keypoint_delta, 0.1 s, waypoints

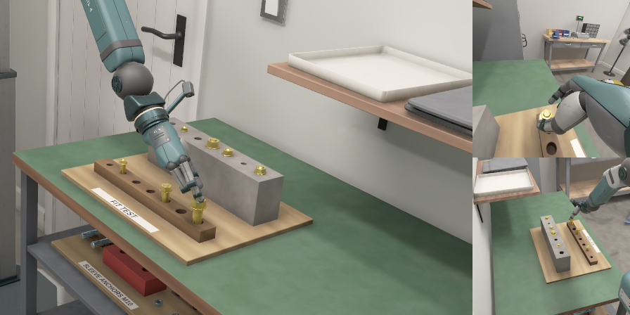R -8 555 1209, 58 81 5, 9 0 -100, 25, tips 15 19 125, 15 74 125, 6 44 74. Base. Camera 657, 4 37 93, 99 -11 0

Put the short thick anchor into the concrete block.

R501505499498500495497500505t500506500i500496500m500500500 B500500500
